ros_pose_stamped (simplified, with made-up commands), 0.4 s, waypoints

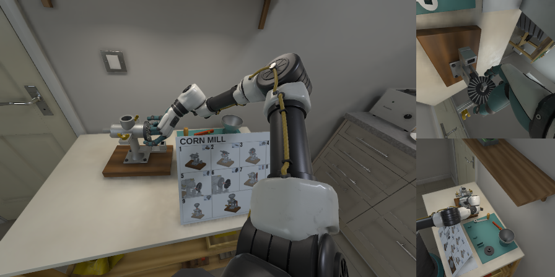R 564 -325 189, 82 46 -33, -56 58 -59, 86, tips 15 -3 124, 24 99 126, 6 98 125, -10 40 66, -21 39 60. Base. Head -52 34. Camera 101 -74 549, 45 -65 -62, -78 -62 8
pose: {position: {x: 0.5639, y: -0.3252, z: 0.1890}, orientation: {x: -0.456, y: 0.675, z: -0.047, w: 0.579}}
gripper: {position: 0.0861}
thumb: {thumb_x: 0.0151, thumb_y: -0.0027, thumb_z: 0.1242}
index: {index_x: 0.0241, index_y: 0.0988, index_z: 0.1257}
middle: {middle_x: 0.0063, middle_y: 0.0981, middle_z: 0.1253}
ring: {ring_x: -0.0101, ring_y: 0.0399, ring_z: 0.0658}
little: {little_x: -0.0213, little_y: 0.0389, little_z: 0.0596}
base: {forward: 0.0000, left: 0.0000, turn_left: 0.000}
head: {pan: -0.901, tilt: 0.599}

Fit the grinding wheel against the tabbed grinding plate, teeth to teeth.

pose: {position: {x: 0.5283, y: -0.3543, z: 0.1948}, orientation: {x: -0.475, y: 0.681, z: -0.051, w: 0.554}}
gripper: {position: 0.0805}
thumb: {thumb_x: 0.0150, thumb_y: -0.0008, thumb_z: 0.1241}
index: {index_x: 0.0241, index_y: 0.0953, index_z: 0.1258}
middle: {middle_x: 0.0063, middle_y: 0.0946, middle_z: 0.1253}
ring: {ring_x: -0.0102, ring_y: 0.0404, ring_z: 0.0654}
little: {little_x: -0.0214, little_y: 0.0394, little_z: 0.0591}
base: {forward: 0.0001, left: 0.0000, turn_left: 0.000}
